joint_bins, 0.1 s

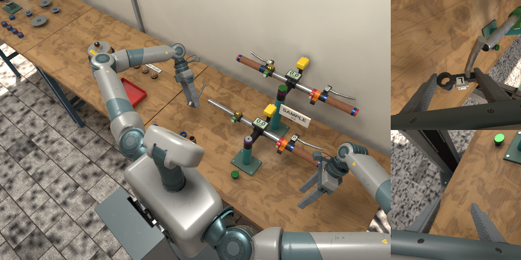R joints 118 51 -125 117 -49 79 -63, 412 -252 171, -47 19 -86, 83 43 -36, 71. L joints 109 76 -120 99 -48 80 0, 464 405 133, -23 -59 -78, -17 -76 62, 84. Torso joints 713. Base. Camera -108 -372 1279, 34 47 -82, 73 -68 -9

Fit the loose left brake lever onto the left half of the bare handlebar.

128 128 128 128 128 128 128 142 129 129 128 127 128 127 143 148 129 128 128 128
